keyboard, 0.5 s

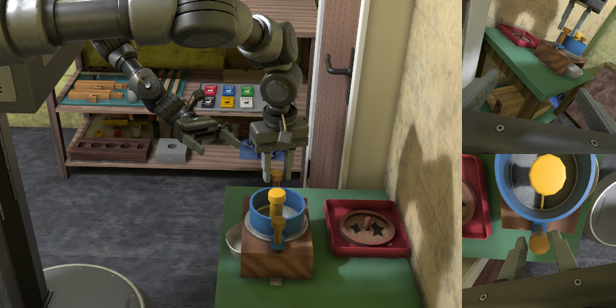R 98 659 989, 0 100 0, -96 0 -26, 35. L -30 732 1225, 63 9 -77, -74 -22 -64, 110. Camera 793, 0 52 85, 100 0 0

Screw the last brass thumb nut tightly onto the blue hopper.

R> q58
